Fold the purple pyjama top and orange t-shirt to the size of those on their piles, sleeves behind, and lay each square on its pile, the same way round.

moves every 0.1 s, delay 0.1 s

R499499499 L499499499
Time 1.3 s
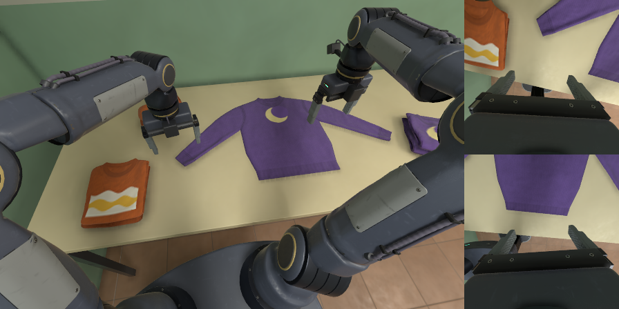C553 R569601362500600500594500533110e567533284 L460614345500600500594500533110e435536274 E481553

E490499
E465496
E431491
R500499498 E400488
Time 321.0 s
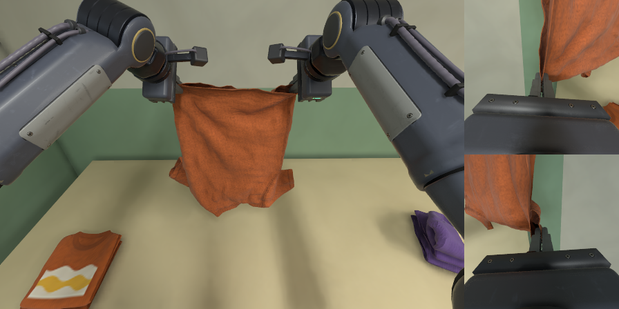C536 R537538376493558581495419558002e548533256 L467538377507558581495582443003e427538268 E500536

hold
hold
hold
R500500499
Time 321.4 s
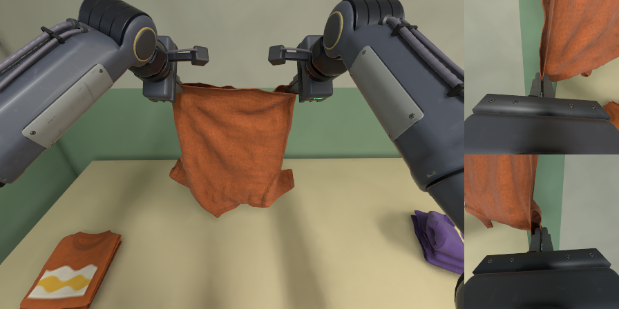C536 R537538376493558581495419558002e548533256 L467538377507557582495582443003e427538268 E500536

hold
hold
hold
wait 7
Re507500500
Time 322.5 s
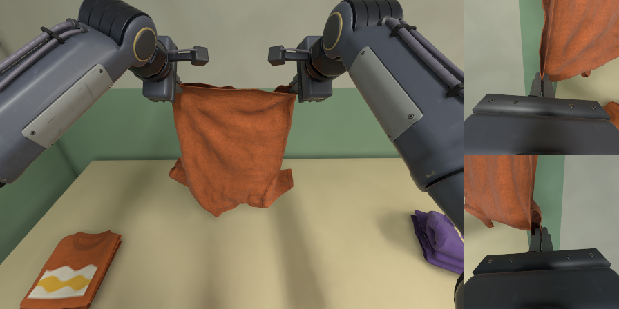C536 R537538377493558581495419558002e548533256 L467538377507557582495582443003e427538268 E500536

Re511500501
Re511500501
R500499495 L500499495499500500500
R499499488498501500500 L499499487498499500500
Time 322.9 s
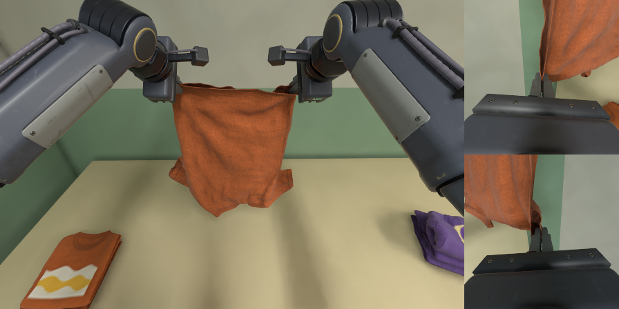C536 R537538376493558581495419558002e552533256 L467538376507558581495582442003e427538268 E500536

R499500477496501499500 L498499477496499500500
R498500467494502499500 L496500467494498500500
R498500462493503500500 L496500461493498500500
R498501460493503500500 L497500459492497500500
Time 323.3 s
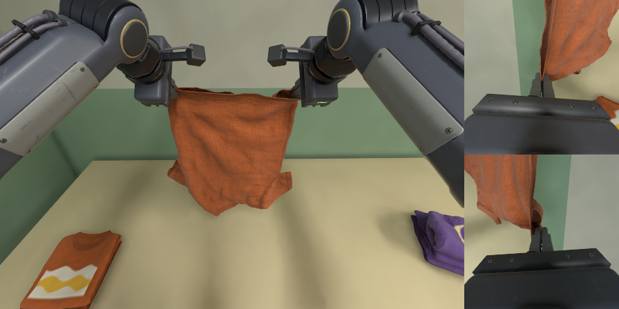C536 R536538364495564577497423564002e556533250 L466538364505564577496577436003e424537261 E500536

R498502460492502499500 L497501461492497500500
R499502460492502499500 L498502461492497501500
R499502461492503499500e520504492 L497502460492497501500
R499503460492503500500e522505494 L498502460492498500500
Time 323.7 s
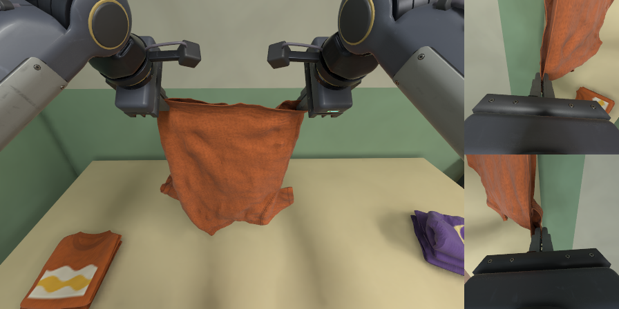C536 R535539348498572570498430572002e565535245 L465539348501572569499569428003e422537256 E500536

R500503459491502500500e519505495 L499502459491498500500
R501503456489501499500e514504495 L500503457489499500500
R501504453487501499500e505502489 L501503454487499500500
R501505449487501500500e497501480 L500504451487500500500
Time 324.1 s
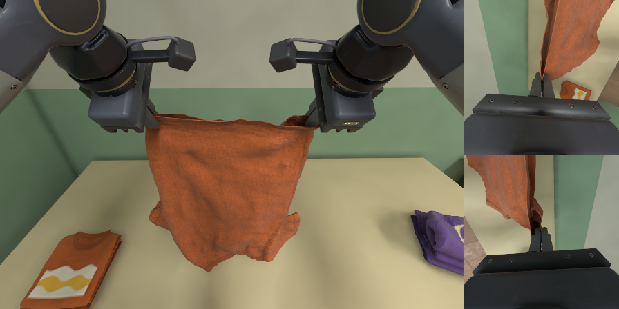C536 R535541328500583556500444583002e570536242 L464541328500583556500556417003e420538251 E500536

R500506450487500500500e493502476 L500505451487500500500
R500507451486500500500 L500507453487500500500
R501508459486500500500 L500508461487500500500
R501509471488500500500 L500509472487500500500
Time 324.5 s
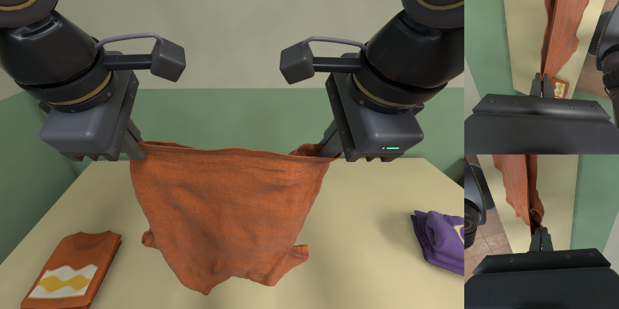C536 R535544312500591542500458591002e568537234 L464543311500591542500542409003e418539248 E500536

R501512481489500499500 L501511481488500500500
R500518494491500500500 L500517494491500500500e502500495
R500525504493500500500 L500525504494500500500e502500492
R500532513495500500500 L500533513495500500500
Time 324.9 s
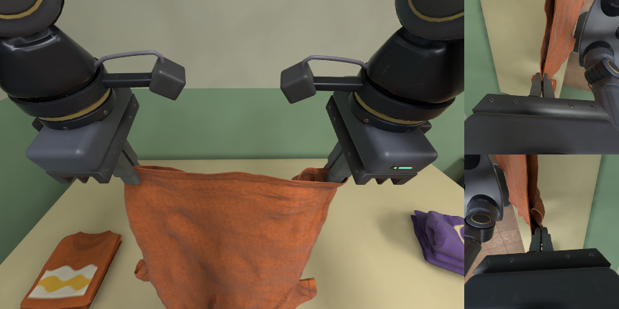C536 R535551308500595530500470595002e569537234 L464551308500596529500529404003e418539246 E500536

R500537518496500500500 L501538517496500500500
R500537520 L500537520
R500535520499500500500 L500534520498500500500
R500531520499500500500 L500531520
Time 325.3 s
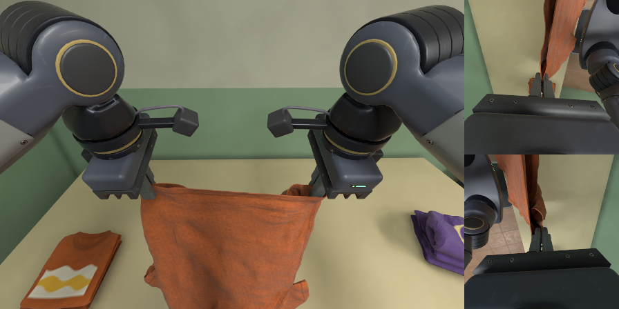C536 R535566316500597526500474597002e571537237 L465566315500597525500525403003e418539245 E500536

R500532522498500500500 L500532522499500500500
R500531523 L500531523499500500500
R500529523499499500500 L500530523499500500500
R500529524499499500500 L500530524499500500500
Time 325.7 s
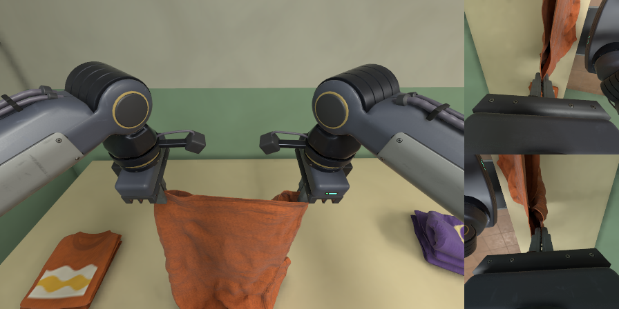C536 R535580326500597524500476597002e576537247 L465580325500597523500523403003e419538250 E500536

R500529525499500500500 L499529524499500500500
R500530525499500500500 L500529525498500500500
R500529525499500500500 L500529525
R500528524499500500500 L500528524
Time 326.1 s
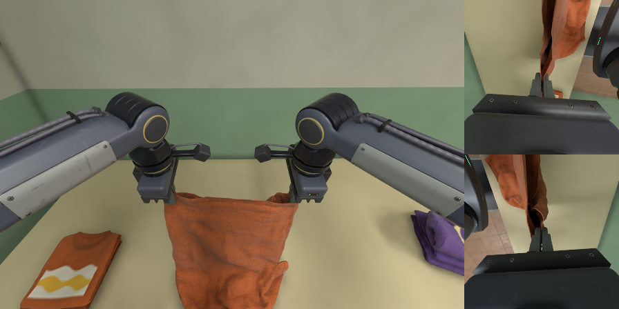C536 R535593336500598522499478598002e584541263 L465592336500598520500520402003e421538259 E500536

R500528524499500500500 L499529524500500500500
R500528524 L499529524499500500500
R500528525 L500528524
R500528525499500500500 L500527525
